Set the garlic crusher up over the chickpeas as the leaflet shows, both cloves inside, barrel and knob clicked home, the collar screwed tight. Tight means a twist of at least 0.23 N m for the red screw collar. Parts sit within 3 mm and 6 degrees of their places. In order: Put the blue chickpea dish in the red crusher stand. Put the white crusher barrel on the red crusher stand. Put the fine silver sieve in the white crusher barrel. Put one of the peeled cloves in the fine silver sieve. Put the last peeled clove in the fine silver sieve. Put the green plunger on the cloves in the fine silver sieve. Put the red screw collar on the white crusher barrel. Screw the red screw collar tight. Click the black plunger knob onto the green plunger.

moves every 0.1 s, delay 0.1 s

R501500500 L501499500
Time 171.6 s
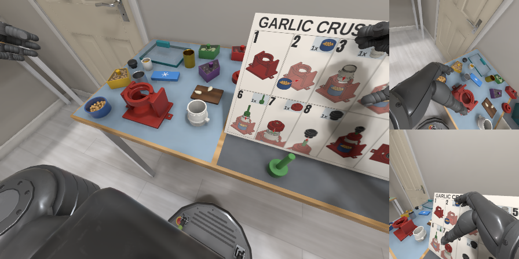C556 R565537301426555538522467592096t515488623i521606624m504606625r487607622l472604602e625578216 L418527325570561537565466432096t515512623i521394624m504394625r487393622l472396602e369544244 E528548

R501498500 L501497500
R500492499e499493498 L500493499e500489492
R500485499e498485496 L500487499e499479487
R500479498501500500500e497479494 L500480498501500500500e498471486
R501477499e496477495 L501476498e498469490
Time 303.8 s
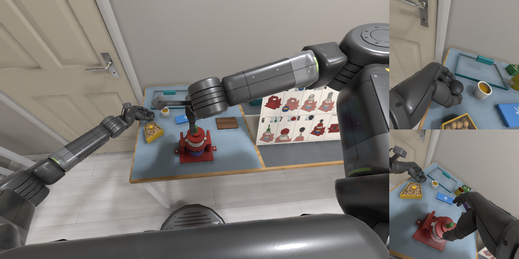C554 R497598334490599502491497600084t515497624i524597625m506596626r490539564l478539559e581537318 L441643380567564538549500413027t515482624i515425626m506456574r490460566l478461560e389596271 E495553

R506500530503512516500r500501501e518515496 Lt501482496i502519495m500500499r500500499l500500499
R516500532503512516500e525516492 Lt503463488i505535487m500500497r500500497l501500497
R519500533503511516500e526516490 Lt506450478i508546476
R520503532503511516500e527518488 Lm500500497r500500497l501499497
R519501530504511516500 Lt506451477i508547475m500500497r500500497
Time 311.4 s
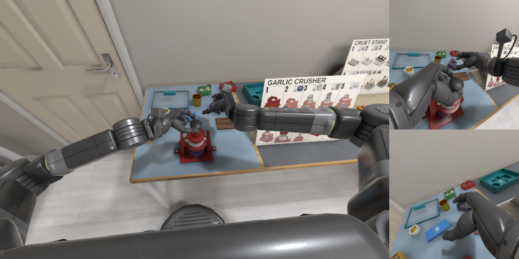C554 R518610365433563539551500586084t515497624i524597625m506596626r490540566l478539560e610567301 L501603330579561500499503400020t522472623i516421624m506455562r490457556l478458551e390592278 E495553

hold
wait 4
L501506501t499463483i506550480
L501498501t499482494i502525495
L502497501t501500500i501500500
Lt501500500i500498500
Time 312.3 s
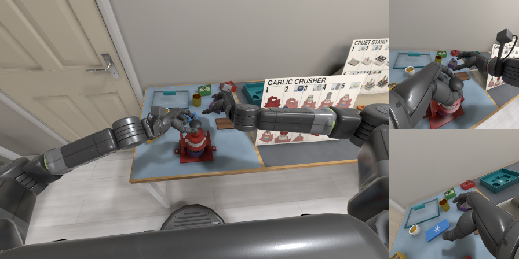C554 R518610365433563539551500586084t515497624i524597625m506596626r490540566l478539560e610567300 L500603330578562500499501400020t521473623i516422624m506455562r490457556l478458551e390591278 E495553

Lt501500499i500497500
L498497498i500498500
L492487499t500502499i500496500
L485476500t497515501i499490501m500501505r500502504l501502504
L480467500t495519502i499489501m500501506r500501503l500501503
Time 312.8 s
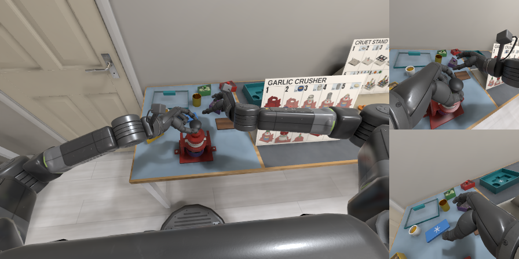C554 R518610365433563539551500586084t515497624i524597625m506596626r490540566l478539560e610567300 L500601330578562499499499400025t522476623i517417624m506455562r490457556l478458551e389590278 E495553

L478464499t495514501i499494500m500500506r500502506l501502506
L477462499t496506500i499500500m500500506r500500504l500501503e481470495
L478464499i500503500m500501505r500500504l500500503e482470494
L481469499i500504500m500501504r500500502l500500502
L485476499t499500500i500504500r500500502
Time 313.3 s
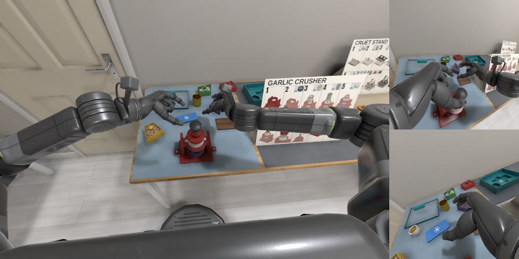C554 R518610365433563539551500586084t515497624i524597625m506596626r490540566l478539560e610567300 L489584330578562499499499400047t516494624i515409625m506456572r490459563l478460557e381576276 E495553

L492486499r500500502l501500501
Ll501500501
Lr500501501
Lr500501501l500501501
hold
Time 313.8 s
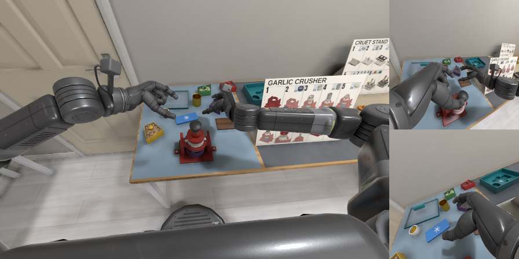C554 R518610365433563539551500586084t515497624i524597625m506596626r490540566l478539560e611567300 L485577330578562499499499400045t515494624i515413625m506456574r490459566l479460559e378572275 E495553

L500499499
hold
hold
hold
hold
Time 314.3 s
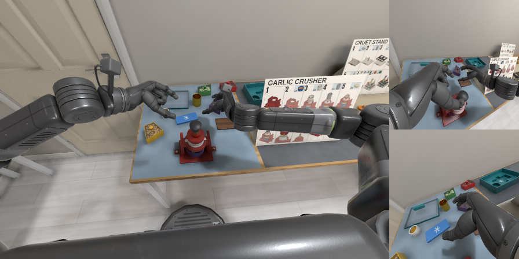C554 R518610365433563539551500586084t515497624i524597625m506596626r490540566l478539560e610567300 L485577330578562499499499400045t515494624i515413625m506456574r490460566l478461560e378572275 E495553

done
